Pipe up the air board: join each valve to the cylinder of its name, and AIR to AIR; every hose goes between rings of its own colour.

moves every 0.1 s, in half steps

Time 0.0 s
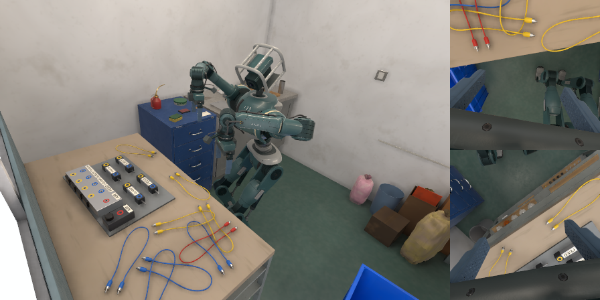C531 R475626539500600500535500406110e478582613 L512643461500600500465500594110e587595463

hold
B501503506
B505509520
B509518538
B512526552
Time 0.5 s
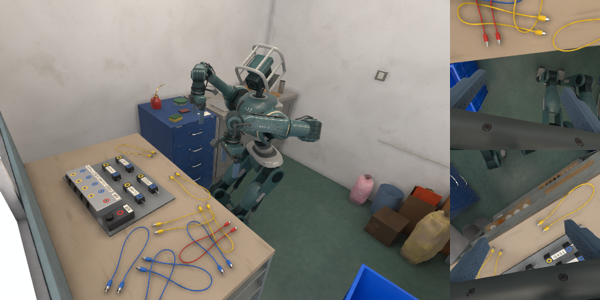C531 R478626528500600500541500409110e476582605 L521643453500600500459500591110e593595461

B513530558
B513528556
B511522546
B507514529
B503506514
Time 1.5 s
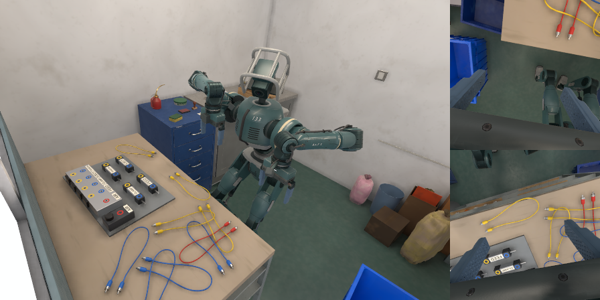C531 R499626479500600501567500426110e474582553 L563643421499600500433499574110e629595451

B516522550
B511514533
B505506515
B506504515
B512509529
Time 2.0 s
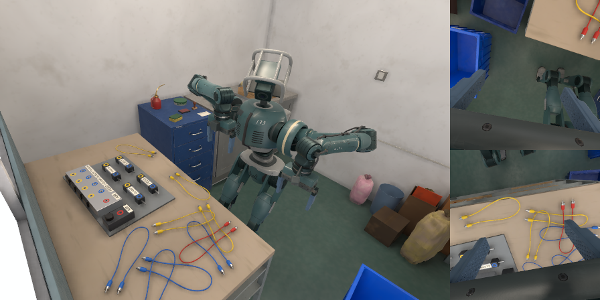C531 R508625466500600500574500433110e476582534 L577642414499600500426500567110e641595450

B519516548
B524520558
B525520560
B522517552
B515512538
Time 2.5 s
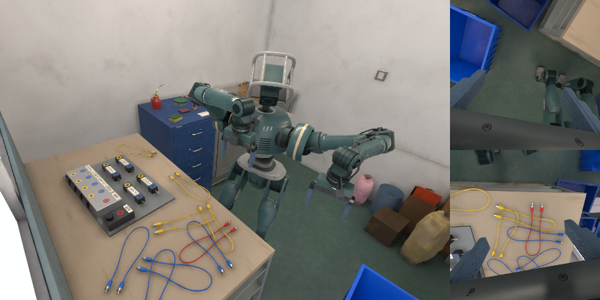C531 R526626441500600501586500448110e481582503 L604643404499600500414499552110e659595452

B507506519
B506504513
B511505524
B521509543
B527513556
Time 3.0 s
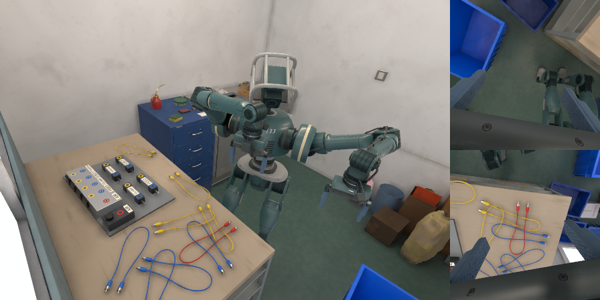C531 R536625431500600500591500458110e485582489 L617643401499600500409500542110e667595454

B530515560
B526513554
B520510541
B510505522
hold
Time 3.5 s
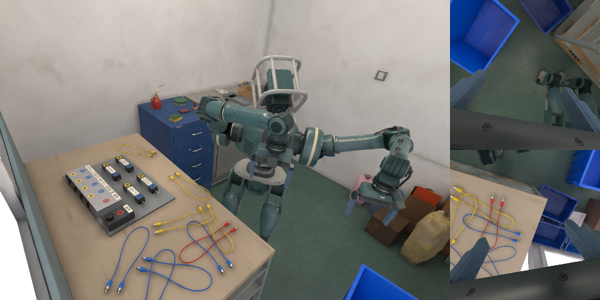C531 R552626415500600501596501471110e494582463 L636643398499600500404499529110e679595459

hold
hold
hold
hold
hold
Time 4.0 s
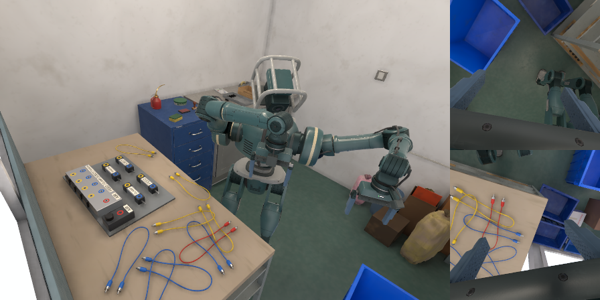C531 R551626416500600500596500471110e493582463 L635643399499600500404499529110e679595459

R494502498496516500460
R485508491490532501460
R458524479484550501460
R427538465480562499500
R407550457478570496500
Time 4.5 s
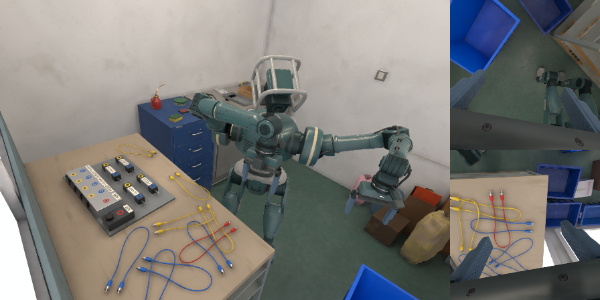C531 R540631411498599489578495437096e487581466 L635643399499600500404499529110e679595459

R398554453475572494460e434500529
R396556451473574492460
R396554451473574490460
R396556451473572486467
R394556452473572482500
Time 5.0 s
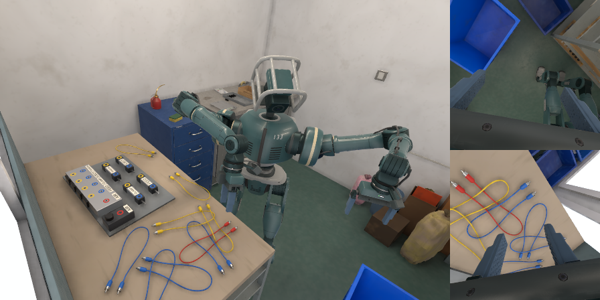C531 R513646399493595469523471407051e471583473 L635643399499600500404499529110e679595459

R394556454470572480500e453516521
R396554453470570478500e459516519
R396554453468568474500e453530513
R396554451468566470500e445550510
R394556454468566468500e438570508
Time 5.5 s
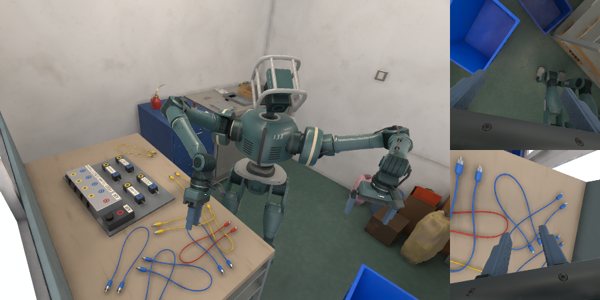C531 R487661387488586450459450424040e458591477 L635643399499600500404499529110e679595459

R394554454467564466500e445572510
R394554454467562464500e455568509
R394554454467560460500e457576511
R396552453465558458500e463580509
R394554454465558456500
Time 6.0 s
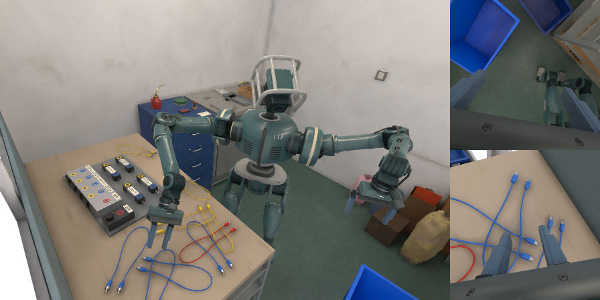C531 R460675375484573434413458474040e446610480 L635643399499600500404499529110e679595459

R394552454465554454500
R398552455462552453500
R409552459465546456500
R429550461471538460500
R458542469478526472500
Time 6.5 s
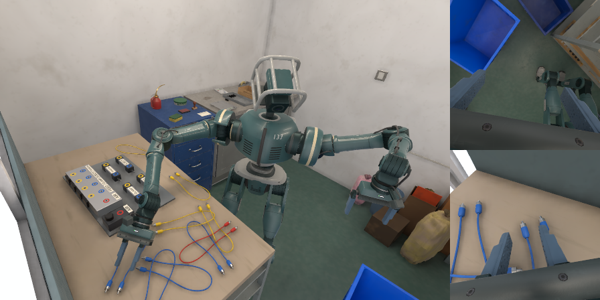C531 R437688365480560422402494520040e443629479 L635643399499600500404500529110e679595459

R482532477485516483500
R497518488493508492500
R500504494498502496500
hold
hold
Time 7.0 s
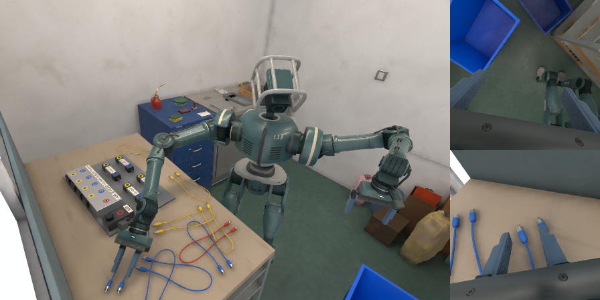C531 R436692363480557421403500524040e445634477 L635643399499600500404500529110e679595459

R503512484500500500490
R506524468
R506534468
R502532478500500502500
R499526490
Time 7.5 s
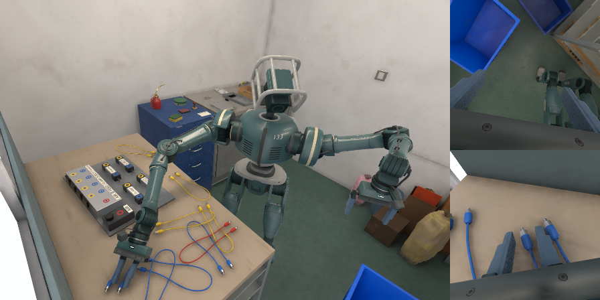C531 R437698357480557421403500524030e450638471 L635643399499600500404500529110e679595459

R502520496
R500514498
R500512500e506500496
hold
hold
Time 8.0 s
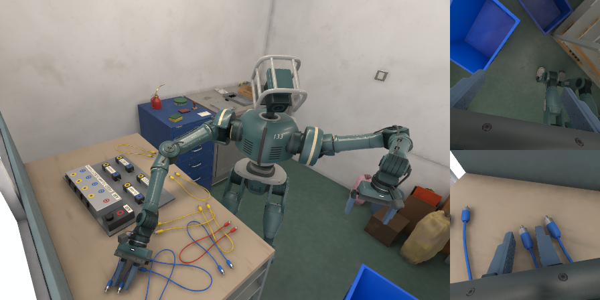C531 R437700356480557420403500524030e452639469 L635643399499600500404499529110e679595459

hold
R500510500502500500470
hold
hold
hold
hold
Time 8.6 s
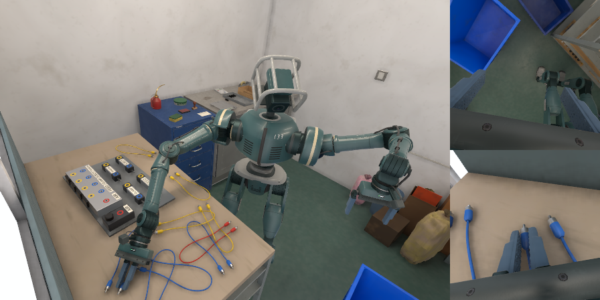C531 R438700356481557420403501524012e452639469 L636643399499600500404499529110e679595459

hold
hold
hold
R494490504502506494500
R493466509499512484500
R482440527496524468500
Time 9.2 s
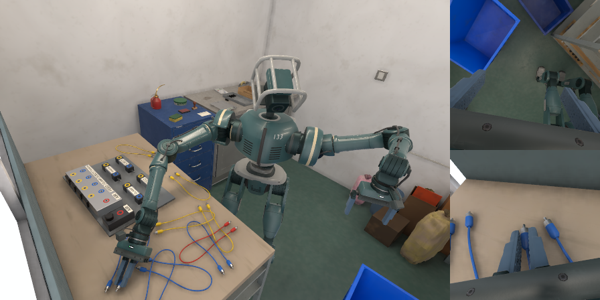C531 R436696357480558421405508529012e451638470 L635643399499600500404500529110e679595459

R468428552493532456500
R449432576494538448500
R438442591494542446500
R435448597494544446500e445474596
R433448599494544446500e457476597
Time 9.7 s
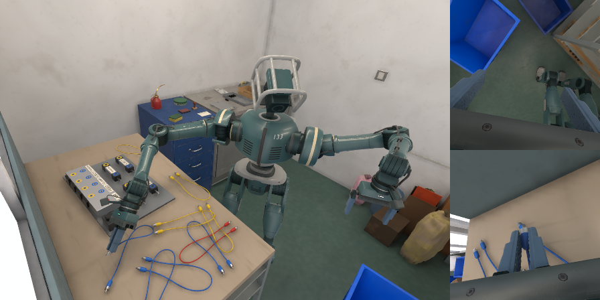C531 R422680378479562425434548558012e436630491 L635643399499600500404499529110e679595459

R431450599494544446500e465480595
R431454601494546446500
R429464603494548446500
R427472604494550446500
R425484606494552446500
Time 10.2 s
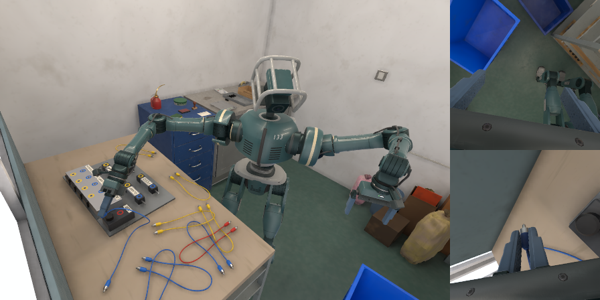C531 R404669405479568430493570571012e429627515 L635643399499600500404499529110e679595459

R428494608492554446500
R426500608492554446500
R426502608494554448500
R425502606494556448500
R427502606492558450500
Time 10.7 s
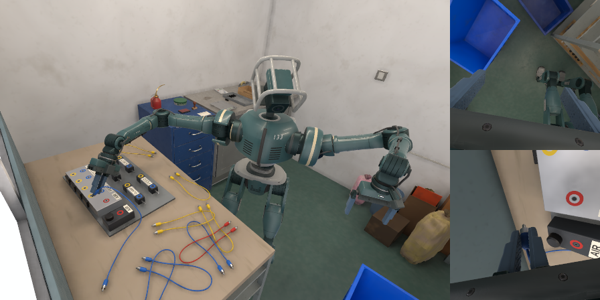C531 R385669433479574436558562553012e430629534 L635643399499600500404499529110e679595459

R426504608493558452500
R426504608493558452500
R426502608493558452500
R426502608495560454500
R426502608495560454500
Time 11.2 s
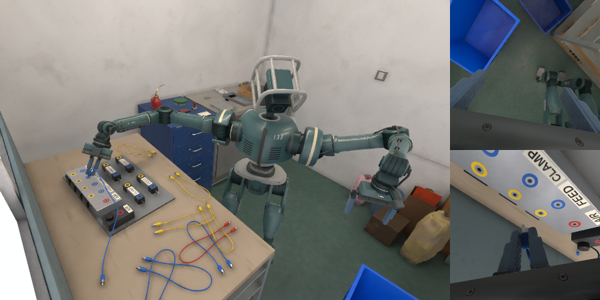C531 R366670461479579442595531507012e432629544 L635643399499600500404499529110e679595459

R429506603493560456500
R436520591493558460500
R451532572496552466500
R471540542496536476500
R487538517497520488500
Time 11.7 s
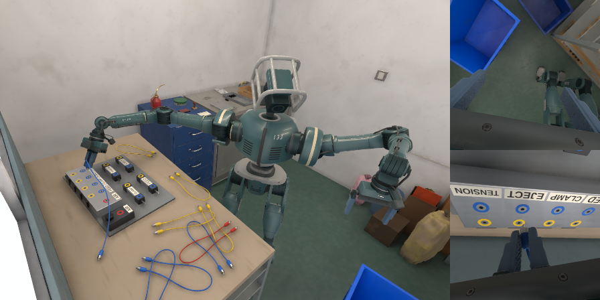C531 R353676479479582447594501465012e432629543 L635643399499600500404499529110e679595459

R498526502500508496500
hold
hold
hold
R498508496
R497516492
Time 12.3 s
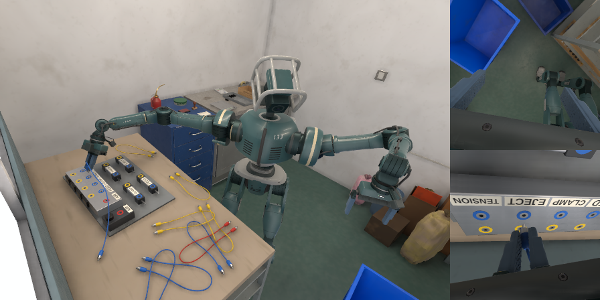C531 R353679479479582447593500463012e431630543 L635643399499600500404500529110e679595459

R499522490
R499522492
R500520496
R500518498500500498500
R500518500
